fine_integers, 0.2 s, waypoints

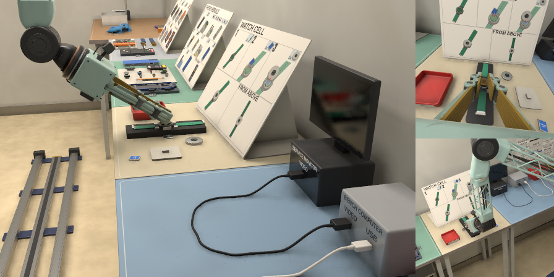R 530 546 52, 82 0 -58, 0 -100 0, 19. Base. Camera 419 -565 414, 19 91 -36, 98 -21 0
53023,54576,5169,27877,50,14456,1875,0,0,0

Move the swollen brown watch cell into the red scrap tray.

52728,56192,6879,27913,62,14397,1288,-8,4,0
